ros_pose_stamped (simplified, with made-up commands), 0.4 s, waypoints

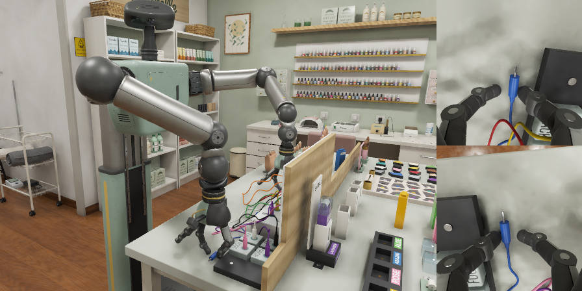R 531 -280 868, 0 1 -100, -100 0 0, 18, tips 0 -19 145, 23 102 129, 0 17 147, -23 103 129. L 530 270 867, 1 0 -100, 100 4 1, 20, tips 0 20 145, 23 -103 129, 0 -18 146, -23 -103 129. Base. Camera 915 -890 1323, -51 83 -23, 85 52 1
right_pose: {position: {x: 0.5307, y: -0.2802, z: 0.8679}, orientation: {x: -0.706, y: 0.708, z: 0.002, w: 0.005}}
right_gripper: {position: 0.0184}
right_thumb: {thumb_x: 0.0000, thumb_y: -0.0189, thumb_z: 0.1450}
right_index: {index_x: 0.0230, index_y: 0.1024, index_z: 0.1292}
right_middle: {middle_x: 0.0000, middle_y: 0.0173, middle_z: 0.1467}
right_ring: {ring_x: -0.0230, ring_y: 0.1025, ring_z: 0.1291}
left_pose: {position: {x: 0.5302, y: 0.2703, z: 0.8675}, orientation: {x: 0.691, y: 0.723, z: 0.001, w: 0.004}}
left_gripper: {position: 0.0196}
left_thumb: {thumb_x: 0.0000, thumb_y: 0.0196, thumb_z: 0.1447}
left_index: {index_x: 0.0230, index_y: -0.1025, index_z: 0.1290}
left_middle: {middle_x: 0.0000, middle_y: -0.0177, middle_z: 0.1463}
left_ring: {ring_x: -0.0230, ring_y: -0.1027, ring_z: 0.1291}
base: {forward: 0.0000, left: 0.0000, turn_left: 0.000}

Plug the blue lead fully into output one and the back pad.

right_pose: {position: {x: 0.5313, y: -0.2797, z: 0.8689}, orientation: {x: -0.706, y: 0.708, z: 0.003, w: 0.004}}
right_gripper: {position: 0.0091}
right_thumb: {thumb_x: 0.0000, thumb_y: -0.0137, thumb_z: 0.1450}
right_index: {index_x: 0.0230, index_y: 0.1023, index_z: 0.1293}
right_middle: {middle_x: 0.0000, middle_y: 0.0123, middle_z: 0.1467}
left_pose: {position: {x: 0.5306, y: 0.2708, z: 0.8676}, orientation: {x: 0.692, y: 0.722, z: -0.001, w: 0.003}}
left_gripper: {position: 0.0105}
left_thumb: {thumb_x: 0.0000, thumb_y: 0.0145, thumb_z: 0.1447}
left_index: {index_x: 0.0230, index_y: -0.1025, index_z: 0.1291}
left_middle: {middle_x: 0.0000, middle_y: -0.0127, middle_z: 0.1464}
left_ring: {ring_x: -0.0230, ring_y: -0.1032, ring_z: 0.1287}
base: {forward: 0.0004, left: -0.0006, turn_left: 0.000}
